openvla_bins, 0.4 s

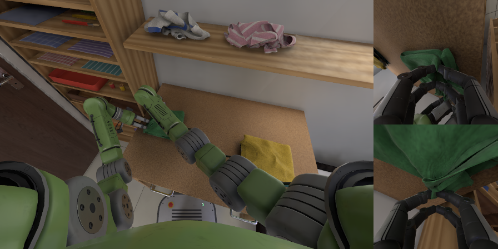R -182 -121 842, -1 1 100, -91 42 -1, 0, tips 19 -10 145, 18 6 144, -18 5 143, -18 -5 143. L -229 -4 765, 65 30 70, -66 -24 71, 0, tips 18 10 145, 18 -6 144, -18 -5 143, -18 5 143. Base. Head 0 57. Camera 1502, 0 -54 -84

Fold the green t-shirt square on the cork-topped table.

122 131 131 123 115 127 36 128 104 138 128 161 144 128 159 143 128 97 143 123 126 132 137 121 137 37 128 152 139 128 95 144 128 97 143 128 159 143 128 128 128 128 128
